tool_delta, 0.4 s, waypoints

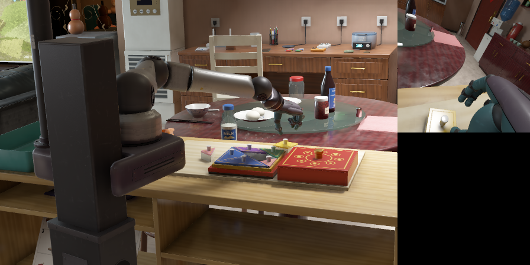R 276 537 2031, 6 94 34, 87 -21 45, 42, tips 15 18 124, 24 75 126, 7 76 125, -10 40 66, -21 39 60. Base. Camera 639, -1 26 97, 100 5 0

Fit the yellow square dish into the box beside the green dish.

R506499519500500500490t500504500i500495500m500495500r500500500l500500500
